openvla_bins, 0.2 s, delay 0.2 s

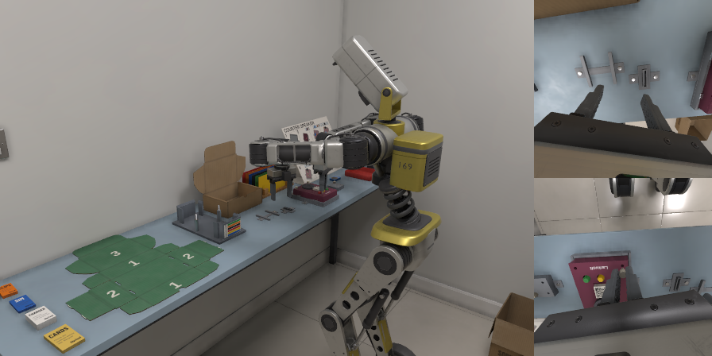R 240 40 1902, -1 95 32, -49 27 -83, 11. L 59 73 1805, -1 95 32, 86 -16 49, 66. Base. Camera 727, 0 -95 -32

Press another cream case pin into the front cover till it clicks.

129 129 129 128 128 127 1 128 128 128 128 128 128 153 128 128 128
